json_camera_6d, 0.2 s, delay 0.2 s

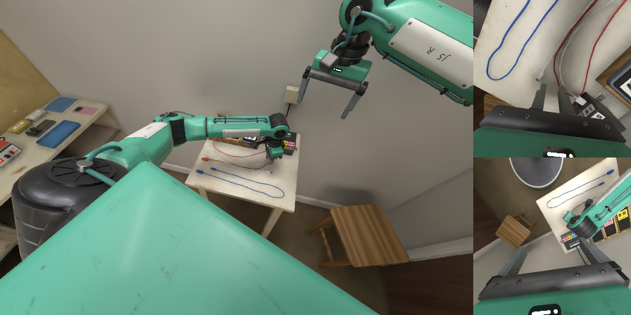R 230 -141 474, 0 60 80, -84 -44 33, 110. L 150 9 799, 1 59 81, -20 -79 58, 25. Camera 1509, 0 -59 -81
{"right": {"position": [0.230, -0.141, 0.474], "rotation": [-0.550, 0.672, -0.496, -0.835, -0.441, 0.329], "gripper": 0.110}, "left": {"position": [0.150, 0.009, 0.799], "rotation": [-0.980, 0.167, -0.112, -0.201, -0.791, 0.578], "gripper": 0.025}}

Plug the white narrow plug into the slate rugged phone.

{"right": {"position": [0.230, -0.140, 0.474], "rotation": [-0.550, 0.672, -0.496, -0.835, -0.442, 0.328], "gripper": 0.110}, "left": {"position": [0.144, 0.039, 0.790], "rotation": [-0.981, -0.150, 0.124, 0.194, -0.791, 0.580], "gripper": 0.025}}
